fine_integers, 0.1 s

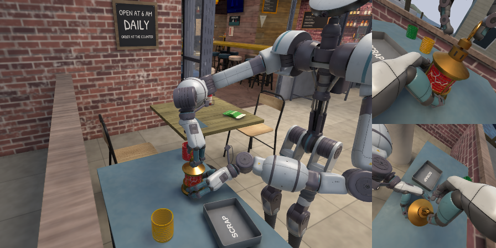R 693 -95 197, -6 -29 -96, 20 94 -29, 46, tips 21 25 153, 34 91 155, 10 91 154. L 667 -106 26, 50 -67 -55, -81 -59 -1, 87, tips 25 -5 153, 35 -110 154, 11 -114 154. Camera 1137 555 694, -49 -77 -41, -85 53 2
69263,-9486,19702,-3231,-30630,4571,4591,2123,2481,15350,3392,9110,15480,952,9115,15429,66694,-10568,2647,21788,-11153,11797,8721,2491,-453,15328,3515,-10987,15434,1129,-11443,15395

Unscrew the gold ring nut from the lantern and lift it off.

69031,-9845,19483,-3248,-30743,4033,3565,2175,3118,15250,3342,8765,15430,902,8820,15379,66719,-10572,1787,21830,-11048,11617,7275,2337,-4093,15038,3281,-9027,15347,857,-9642,15294
